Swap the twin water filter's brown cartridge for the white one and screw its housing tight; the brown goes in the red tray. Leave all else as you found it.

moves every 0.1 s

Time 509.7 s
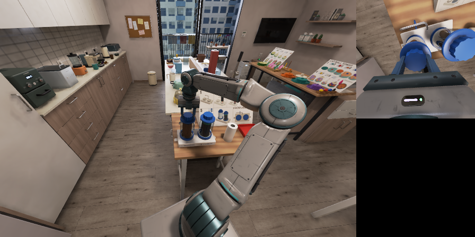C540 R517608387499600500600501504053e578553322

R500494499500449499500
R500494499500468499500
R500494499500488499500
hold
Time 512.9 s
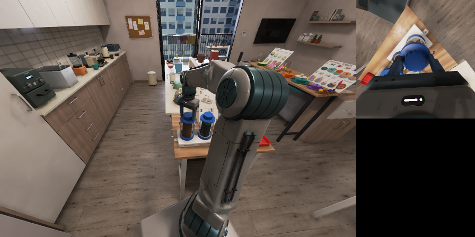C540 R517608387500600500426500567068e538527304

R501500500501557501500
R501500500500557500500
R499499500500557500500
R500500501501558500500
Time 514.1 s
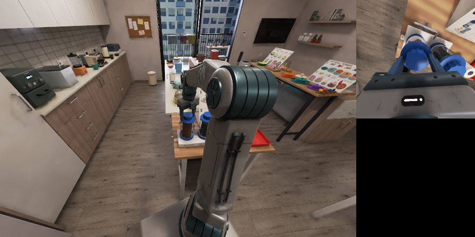C540 R517608387500600500586500551068e532526303

R500500500500499500460
R500500500500499500460
R498500499500500500490
R498500499500496500490
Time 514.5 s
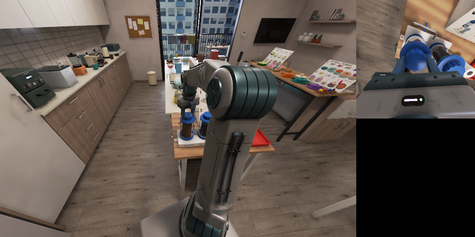C540 R517608387500600500586500551053e532526303

R498500499500477500490
R498499499499456500500
R498499499499446500500
R498499499499443500500e508501502
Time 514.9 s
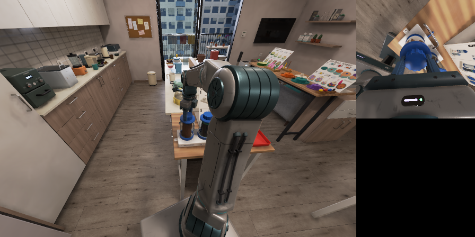C540 R517608387500600501541499591053e532526302

R498499499499443499500
R498499499499443499500
R498499499499443499500
R498499499499443499500
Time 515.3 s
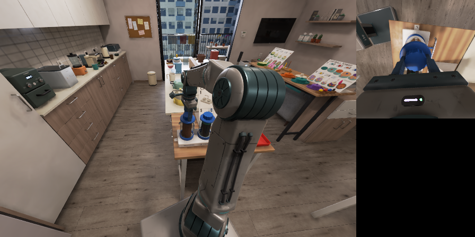C540 R517608387499600501462499592053e535526303

R498499499499443499500e509502503
R498499499499443498500
R498499499499443498500
R498499499499443498500e511503504
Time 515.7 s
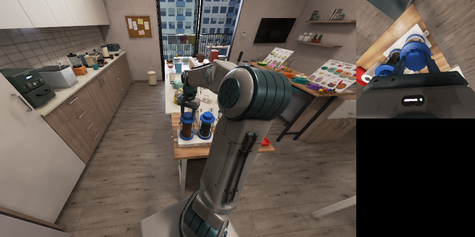C540 R517608387499600501407498536053e538527303

R498499499499442498500
R499499499499442498500
R499499499499443498500e513504504
R499499499500443498500
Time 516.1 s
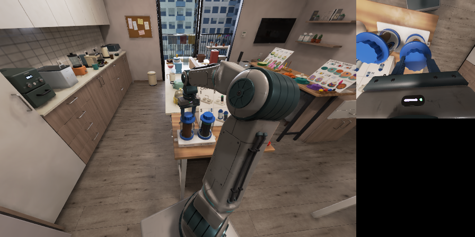C540 R517608387498600500410498456053e544528305

R499499499500443498500e517506506
R498499499500443498500
R499499499500443498500e521508507
R499499499501443498500
